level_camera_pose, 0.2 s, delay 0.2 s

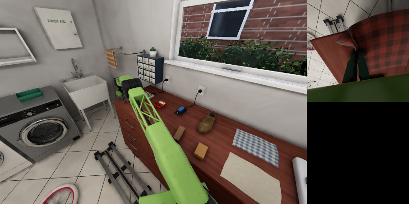R -362 679 1021, 0 100 0, 67 0 75, 7. Base. Head -10 35. Camera 675, 0 57 82, 100 0 0
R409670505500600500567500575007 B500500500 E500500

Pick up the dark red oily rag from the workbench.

R411658507501600500567500575005 E499500
